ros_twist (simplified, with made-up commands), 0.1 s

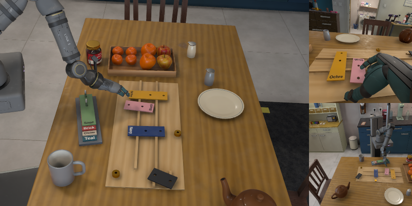R 535 -31 77, 42 44 -79, 72 -69 0, 44, tips 13 1 105, 12 77 105, 5 37 62. Base. Camera 308 -1205 1027, 23 73 -64, 96 -26 5

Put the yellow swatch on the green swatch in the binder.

twist: {linear: {x: 0.126, y: 0.026, z: -0.015}, angular: {x: -0.01, y: 0.01, z: -0.97}}
gripper: {position: 0.044}
thumb: {thumb_x: 0.000, thumb_y: 0.000, thumb_z: 0.000}
index: {index_x: 0.000, index_y: 0.000, index_z: 0.000}
middle: {middle_x: 0.000, middle_y: 0.000, middle_z: 0.000}
cmd_vel: {linear: {x: 0.000, y: 0.000}, angular: {z: 0.00}}
